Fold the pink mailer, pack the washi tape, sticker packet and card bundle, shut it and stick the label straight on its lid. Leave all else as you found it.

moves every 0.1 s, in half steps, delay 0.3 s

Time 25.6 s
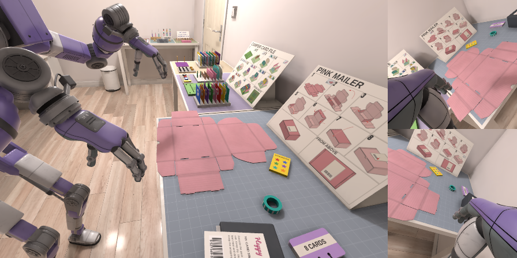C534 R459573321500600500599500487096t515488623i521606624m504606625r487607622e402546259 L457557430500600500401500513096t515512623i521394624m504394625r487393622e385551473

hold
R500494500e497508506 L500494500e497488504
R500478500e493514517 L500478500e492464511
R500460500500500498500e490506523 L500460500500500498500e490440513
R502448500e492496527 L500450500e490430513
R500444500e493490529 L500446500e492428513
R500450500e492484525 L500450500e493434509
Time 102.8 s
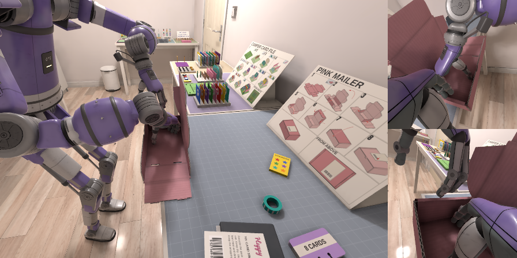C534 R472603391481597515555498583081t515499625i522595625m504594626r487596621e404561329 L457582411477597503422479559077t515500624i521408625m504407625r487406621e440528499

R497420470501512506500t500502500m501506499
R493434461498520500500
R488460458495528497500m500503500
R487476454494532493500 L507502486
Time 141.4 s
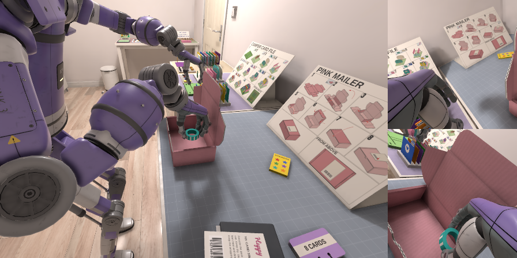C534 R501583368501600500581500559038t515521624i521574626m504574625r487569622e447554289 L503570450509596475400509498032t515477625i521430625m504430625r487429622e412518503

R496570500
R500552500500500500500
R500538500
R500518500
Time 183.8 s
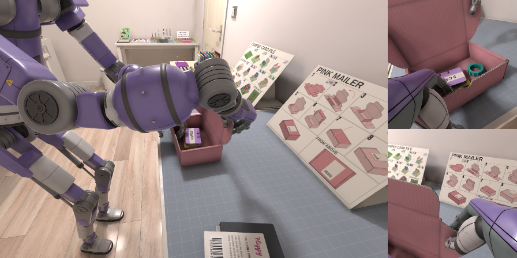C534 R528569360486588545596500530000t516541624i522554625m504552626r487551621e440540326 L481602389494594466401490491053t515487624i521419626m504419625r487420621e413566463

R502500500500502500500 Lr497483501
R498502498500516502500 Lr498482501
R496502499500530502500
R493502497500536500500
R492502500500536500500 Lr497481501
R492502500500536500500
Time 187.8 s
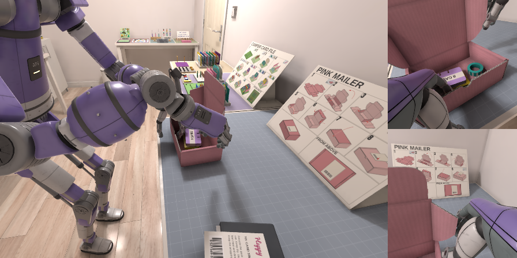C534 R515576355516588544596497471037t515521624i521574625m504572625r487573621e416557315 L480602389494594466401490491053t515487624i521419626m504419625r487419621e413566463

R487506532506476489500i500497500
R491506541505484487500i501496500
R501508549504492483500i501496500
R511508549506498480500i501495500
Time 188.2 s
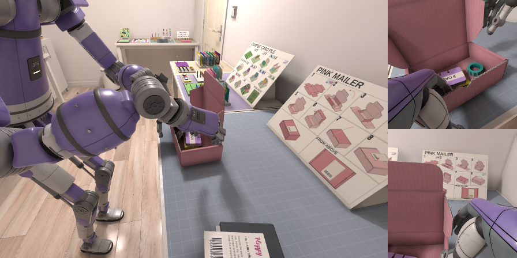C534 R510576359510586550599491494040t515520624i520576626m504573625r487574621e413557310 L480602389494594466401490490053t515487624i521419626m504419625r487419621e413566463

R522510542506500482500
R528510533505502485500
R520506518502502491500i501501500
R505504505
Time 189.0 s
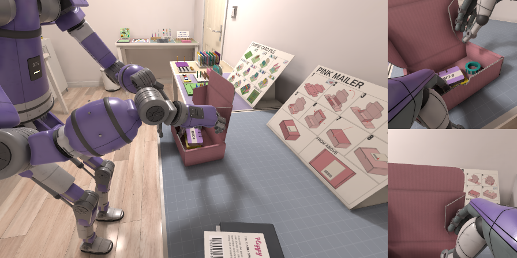C534 R512578370524581554596474496037t515520624i522571625m504574625r487574621e410562317 L481602389494594466401491491053t515487624i521419626m504419625r487416621e413566463

R464496484499498494500t500494500i499509500m500506500r500506500
R466482487495498489500i499506500m500506500
R485462495492496481500 Lr498486502
R505444503488496474500
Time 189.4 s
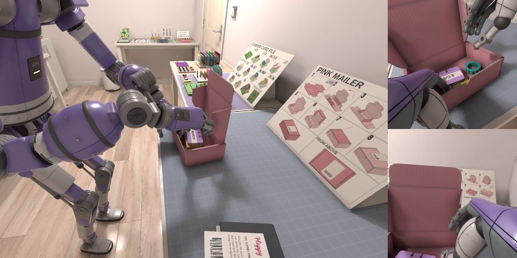C534 R503577367526581553596472497044t515518624i522577625m504576626r487577621e400563312 L481602389494594466401491491053t515487624i521419626m504419625r487416621e413566463

R514438509485496470500 Lr498487502
R516436509485496470500 Lr497487501
R516434509485496470500
R516436509485496469500 Lr497487501
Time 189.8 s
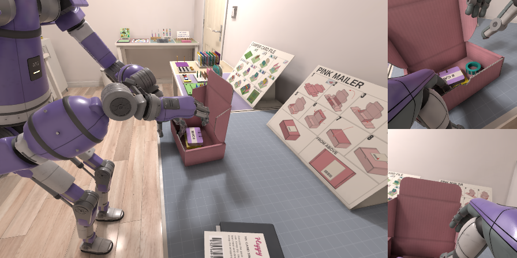C534 R502566367539579547589454502051t515514624i521580625m504580626r487580621e398563310 L481601389495594466401491491053t515487624i521419626m504419625r488417622e413566463

R516438509487496470500i500499500
R521438510487494470500
R539446518488496474500 Lr497488501
R561460527491498477500
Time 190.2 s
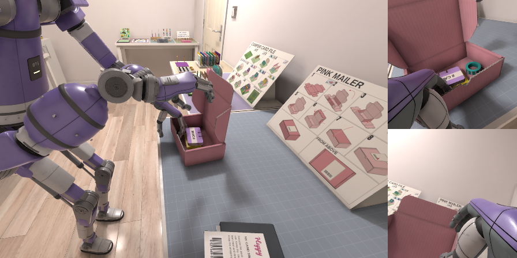C534 R505551368556573540576436511051t515514624i521580625m504580626r487580621e402562311 L481601389495594466401491491053t515487624i521419626m504419625r488417622e413566463

R578482536495498487500
R579500534 Lr497489501
R552504521
hold
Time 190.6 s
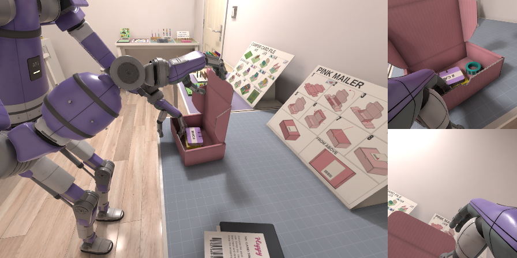C534 R517542374566566536564426518051t515514624i521579625m504580626r487580621e413560316 L481601389495594466401491491053t515487624i521419626m504419625r488417622e413566463

R504504499
Lr497489501
R504506499
R509516504500498500500
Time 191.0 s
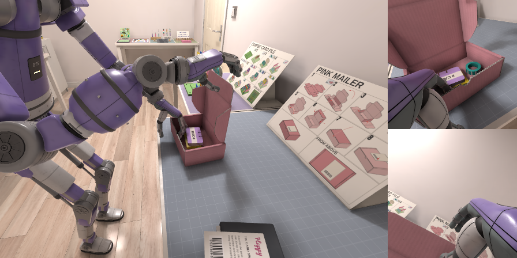C534 R524542377566565537564425518051t515514624i521579625m504580626r487580621e418558319 L481602389495594466401491491053t515487624i521419626m504419625r487417622e413566463

R514526507502494498500 Lr497490501
R516532509501494496500
R514530507501494496500t500503500i500497500m500497500r500498500
R505520505501496496500t500505500i500495500m500495500r500495500
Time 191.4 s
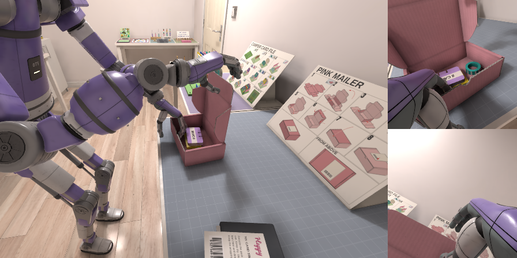C534 R525545378566565538563425519051t515514624i521579625m504580626r487580621e418558319 L481602389495594466401491491053t515487624i521419626m504419625r487417621e413566463

R496508499501500496500t500505500i500495500m500495500 Lr497491502
R491504496501500496500t500504500i500495500m500495500r500495500
R491502496t500504500i500495500m500495500r500496500
R491504496503500497500t500504500i500495500m500495500r500496500
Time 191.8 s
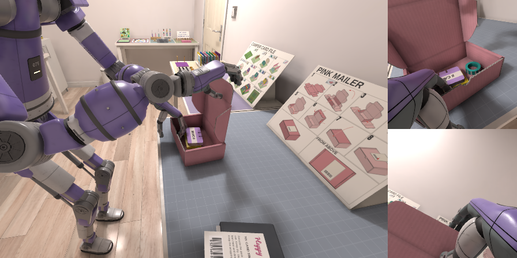C534 R526549379567562540560422520042t515518624i521575625m504575626r487576621e417559319 L481602389494594466401491491053t515487624i521419626m504419625r487417621e413566463

R493504497503500495500t500504500i500495500m500495500r500496500 Lr498491502
R496502499t500504500i500495500m500495500r500496500
R498502498502500498500t500504500i500495500m500495500r500496500
R491506496504500489500t500504500i500495500m500495500r500496500 Lr498492502
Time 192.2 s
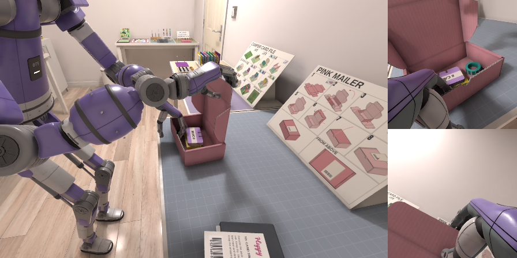C534 R523549378569559541557420519031t515523624i521569625m504569626r487570621e414560318 L481602389494594466401491491053t515487624i521419626m504419625r487418621e413566463

R482510492507500476500t500504500i500494500m500494500r500496500
R477512491510500469500t499505500i500499500m500494500r500496500
R480514492511500467500t499505500i500501500m500494500r500496500 Lr497492503
R484516493512500469500t499500500m500494500r500496500
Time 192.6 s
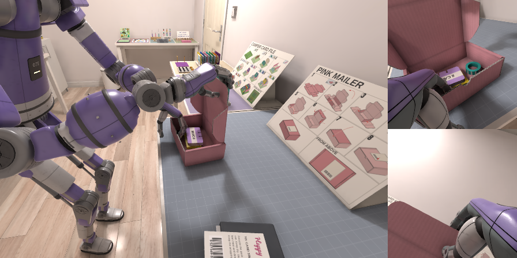C534 R521549377575551543549415516021t516527624i521563626m504562626r488565621e410563318 L481602389494594466401491491053t515487624i521419626m504419625r488418621e413566463

R489516494511500467500m500494500r500496500
R490520494511500467500t500507498i500493498m500498498r500493500
R491524496512500469500t502519494i500487496m500496497
R493528495507500478500t503529489i499481494m500492495r500497499
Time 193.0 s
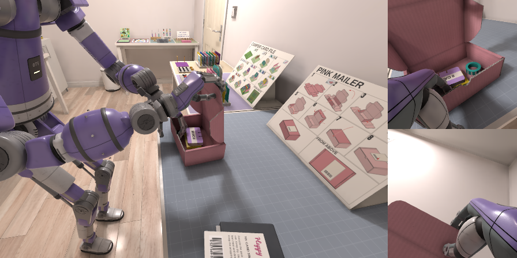C534 R516550376584527546526404509017t515529625i521566626m504557627r488560621e404566321 L481601389495594466401491491053t515487624i521419626m504419625r488418622e413566463

R493530497505500487500t503530488i499480493m500491496r501494498 Lr497492501
R498524498t501520491i499481493m501490495r501493497
R504514499t501516493i500485495m501489495
Rm501488494r501494497
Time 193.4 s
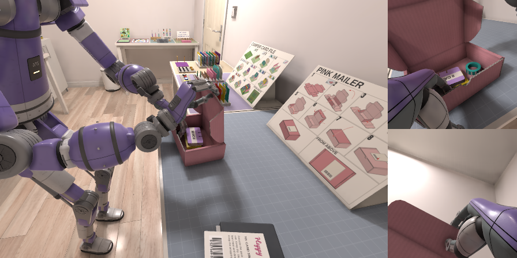C534 R513553375588509547508400503000t516543621i520559624m504556625r487557621e403568324 L481601389495594466401491491053t515487624i521419626m504419625r487418622e413566463

hold
Rt500516493i499486495 Lr498493501
hold
R504516499t500514494i499488495m500489495
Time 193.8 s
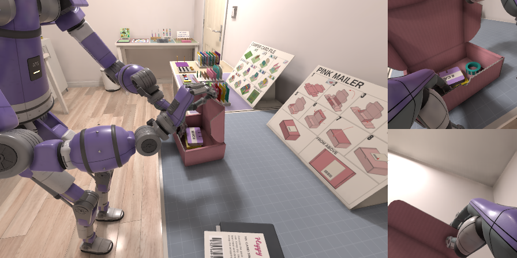C534 R513554375588508547507400502000t517543621i522557624m504555625r488555621e403568324 L481602389495594466401491491053t515487624i521419626m504419625r487418622e413566463

R500526498t499512495i499490496
R500536498499500506500t499510496i499491496m501490495
R506542501498500511500t499509497i499492497 Lr497494502
R509540502497500513500t499505499i499496499m501494498r500498499
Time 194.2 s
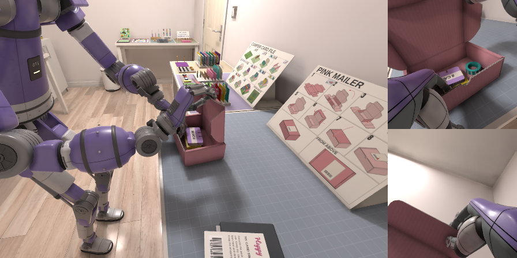C534 R513555374588507548507400502000t516543621i522556624m503555625r488555621e402568324 L481602389495594466401491491053t515487624i521419626m504419625r488417621e413566463

R509532502495500513500t499504498i499500500m499495498r500497499
R506526501495500513500t500504499m500497499r500498499
R504524499497498515500t501502499i501500499m500498499r500499500
R503526497497498515500t501501500m501497499r501499499 Lr498495502
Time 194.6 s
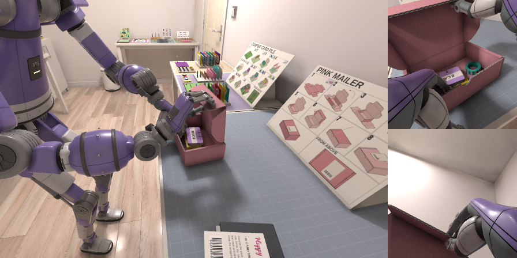C534 R513561374587513548513401505001t515539623i521555624m504556625r488556621e402568324 L481602389495594466401491491053t515487624i521419626m504419625r487418621e413566463

R504526499497498515500t501501499i501500499m501497498r501499499
R504526499497498515500r500497498
R502526500495498515500t500501499i499500500m500494498r500496498
R504526501494498520500t500496499i499506501m500499497r500502499
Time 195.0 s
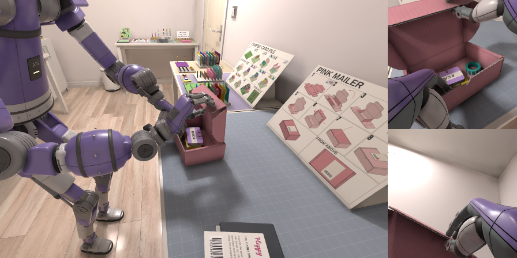C534 R512563374585520548519402507008t515537624i522557623m505563627r488561622e401568322 L481602389495594466401491491053t515487624i521419626m504419625r488418621e413566463

R509526502493498526500t500488500i500515502m499505498r500508499 Lr497495503
R513522503493498532500t500487500i500513501m499504496r500506498
R519512504490498537500t500491501i500506501m498501497r500505498
R517510504490500531500t500497501
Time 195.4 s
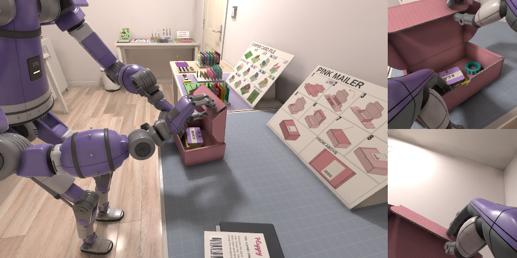C534 R512567374582531548530405511021t515531623i521564624m505570626r487568622e400567319 L481602389495594466401491491053t515487624i521419626m504419625r488418621e413566463

Rm499496499
Rm499495499r500499501 Lr498494501
Rm500494499r500498501
Rm500493500r500498501
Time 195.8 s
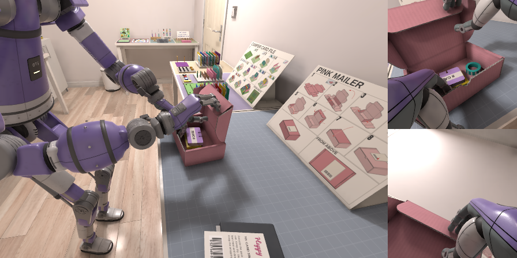C534 R514568375575548546546413515035t515523624i521571625m504575624r487573620e402565316 L481601389495594466401491491053t515487624i521419626m504419625r487419622e413566463

hold
Rr500498500
hold
Rm501496500
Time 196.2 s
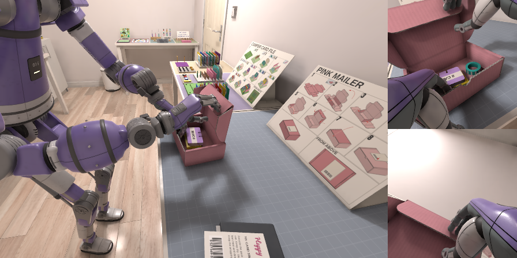C534 R514568375575548546546413515033t515523624i521570625m503571625r487572621e402565316 L481602389495594466401491491053t515487624i521419626m504419625r488418622e413566463

R495498497498500509500 L496502501
R480480492494500520500m501496500 L498460500498496509500
R473462490490500529500 L503422503497494505500t500499500i500501500r500503500
R482456494489500533500 L502404510496496499500t501493500i500504500m500502500r502507499e526480508
R494458499489500535500 L495422532496502491500t501484498i499509499m500504500
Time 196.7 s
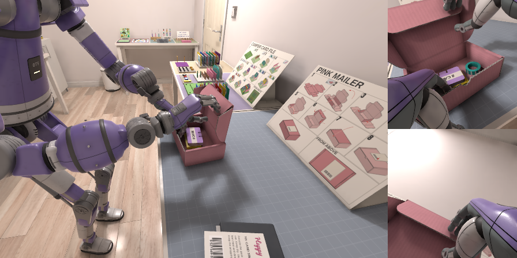C534 R513567374573551546550415516032t515523624i521570625m504570625r487571621e400565313 L481600389493594466401489491053t515487624i521419626m504419625r486414623e414566462

R502460502489500535500m499499500 L488450566493508479500t500499500i500501500m500501500r500501499
R506460499489500533500t500499500i500502500m499503500r500502500 L482468586492512473500t500505500m500501500r500501499
R509460494491500533500m500504500 L479474589492514471500
R517470467496500530500m500504500 L485472581493514469500r500501500
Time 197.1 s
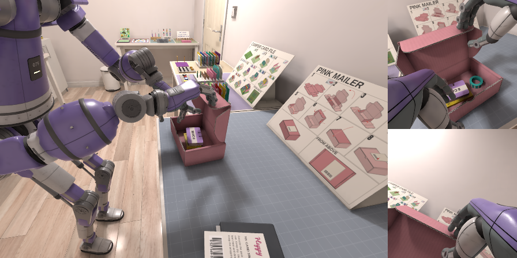C534 R509558373557571541569431522031t515523624i521570625m504568625r487571621e406558307 L481582394498593463401494490039t516477624i521425625m504421625r488420622e414563471

R526490433504500520500 L498472566493514469500e442458589
R532510415510500510500 L511470549491514469500e458456571
R533528419511502506500 L519466539491514469500
R527552447509502504500 L527466531491514469500
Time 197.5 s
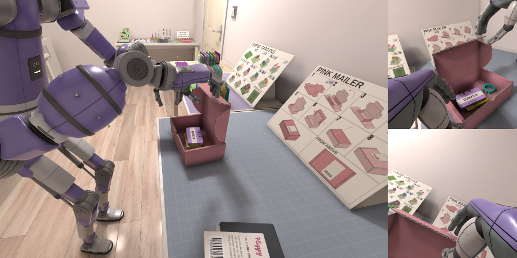C534 R512552368540584537583450525035t515522624i521572625m504572625r487573621e415548301 L478575413515589457401517500048t515484624i521422626m504421625r487421621e400556493

R518578488 L532466526493514469500
R510572510 L536466523493514469500
R505540511 L537466520491514467500
L545464517491512469500
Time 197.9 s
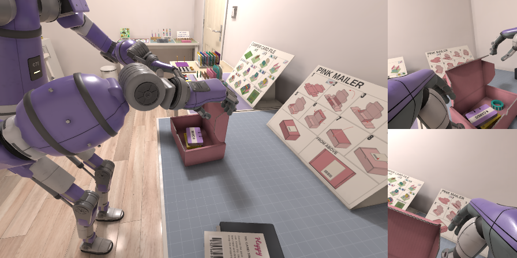C534 R518560354536583543585452521035t515522624i521572625m504572625r487573621e413546298 L483567420530581449409540508048t515485624i521422626m504421625r487421622e395548502

L557468508492512473500
L564480486494508481500
L564496455498504490500
L546504449
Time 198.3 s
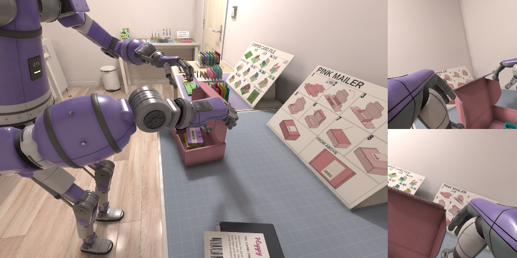C534 R519567356536583543585452521035t515522624i521572625m504572625r487573621e413548300 L493559424542569441422560514048t515485624i521422626m504421625r487421622e399544505

L521502473
L503502495
R498500500
L500500500
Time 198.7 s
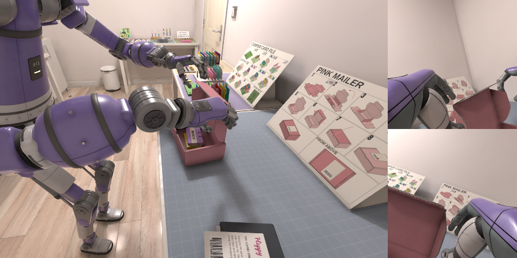C534 R519567356536583543585452521035t515522624i521572625m504572625r487573621e413548300 L505558416545565438426566516048t515485624i521422626m504421625r487421622e409547498

hold
hold
R498500500
hold
